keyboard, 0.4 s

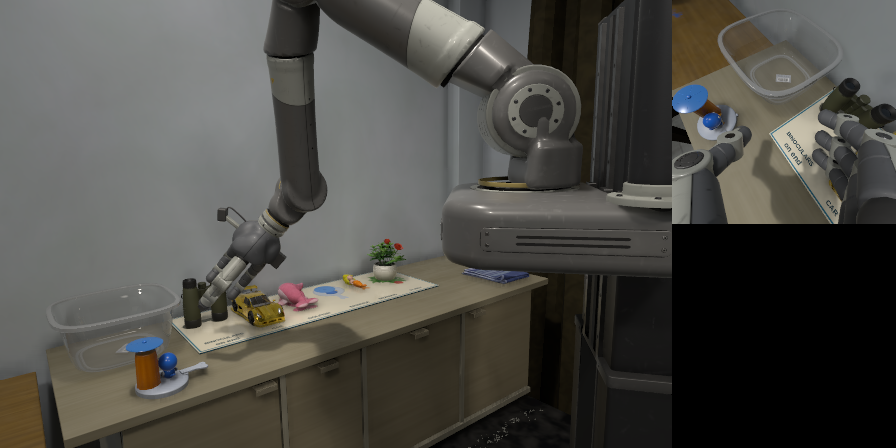R -259 295 943, -67 74 4, 6 0 100, 86, tips 0 -56 176, 30 53 178, 0 53 178, -30 53 178. Base. Camera 421, -1 17 99, 100 4 0

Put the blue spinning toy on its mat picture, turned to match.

> a15 r9 s46 q15 j4
